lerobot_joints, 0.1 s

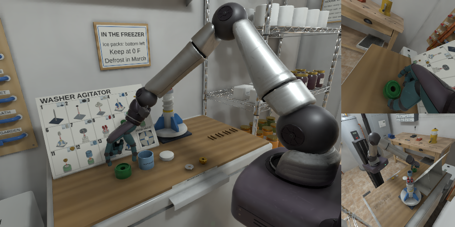R joints 11 44 35 96 21 30 -67, 517 237 69, -16 7 -98, 43 90 -1, 45, tips 16 5 124, 15 88 125, 6 44 74, -10 40 66, -22 39 60. Torso joints 682. Base. Camera -32 487 432, 71 -63 -33, -67 -74 -4
{"j1.pos": 11.2, "j2.pos": 44.3, "j3.pos": 34.9, "j4.pos": 96.1, "j5.pos": 21.4, "j6.pos": 30.2, "j7.pos": -66.6, "grip.pos": 47, "thumb_x.pos": 15.6, "thumb_y.pos": 5.4, "thumb_z.pos": 124.4, "index_x.pos": 15.3, "index_y.pos": 87.5, "index_z.pos": 125.2, "middle_x.pos": 6.1, "middle_y.pos": 43.8, "middle_z.pos": 74.4, "ring_x.pos": -10.1, "ring_y.pos": 40.0, "ring_z.pos": 66.0, "little_x.pos": -21.6, "little_y.pos": 39.0, "little_z.pos": 59.7, "t1.pos": 682.0, "forward.pos": 0.0, "left.pos": 0.0, "turn_left.pos": 0.0}

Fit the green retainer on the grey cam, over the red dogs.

{"j1.pos": 11.5, "j2.pos": 47.1, "j3.pos": 35.3, "j4.pos": 96.2, "j5.pos": 21.3, "j6.pos": 27.9, "j7.pos": -68.3, "grip.pos": 47, "thumb_x.pos": 15.5, "thumb_y.pos": 6.4, "thumb_z.pos": 124.3, "index_x.pos": 15.0, "index_y.pos": 87.8, "index_z.pos": 125.1, "middle_x.pos": 6.0, "middle_y.pos": 43.8, "middle_z.pos": 74.5, "ring_x.pos": -10.1, "ring_y.pos": 40.0, "ring_z.pos": 66.1, "little_x.pos": -21.3, "little_y.pos": 39.1, "little_z.pos": 59.1, "t1.pos": 682.0, "forward.pos": 0.0, "left.pos": 0.0, "turn_left.pos": 0.0}
